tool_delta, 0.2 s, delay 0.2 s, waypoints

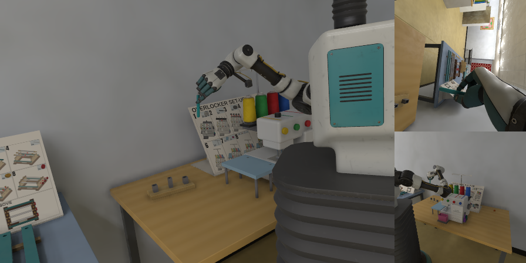R -8 159 1103, -76 65 10, -19 -8 -98, 1, tips 15 35 125, 16 58 126, 7 44 67, -10 42 59, -22 41 54. Base. Camera 1277, -3 25 97, 99 10 0

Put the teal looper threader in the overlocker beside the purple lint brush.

R501500500500500500499t501509498i501492498m500500500r500499500l500500500 B488484504
